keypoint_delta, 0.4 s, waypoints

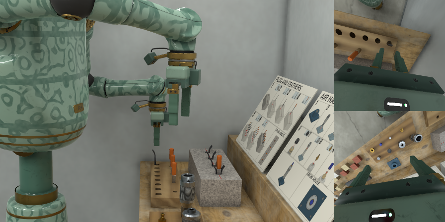R 36 204 1094, 0 100 0, 26 0 96, 110. L -28 421 1709, 1 100 0, -4 0 100, 30. Base. Camera 548, 0 17 98, 100 -3 0

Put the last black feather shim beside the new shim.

R501500500 L493508500498501500498500500 B500500500
